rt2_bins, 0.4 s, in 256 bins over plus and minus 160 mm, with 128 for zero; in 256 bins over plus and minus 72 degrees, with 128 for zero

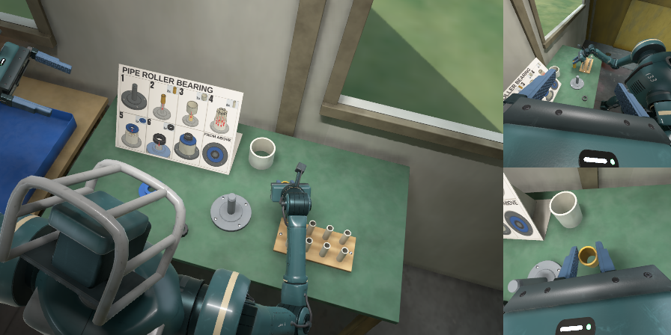R 558 -264 133, 69 21 -69, 29 -96 -1, 32. L 370 264 563, 15 -91 -40, -99 -13 -8, 110. Base. Camera -162 -266 1262, 55 9 -83, 26 -96 7

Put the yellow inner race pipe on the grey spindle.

0 100 184 164 127 128 144 198 128 128 128 128 128 128 0 128 128 128
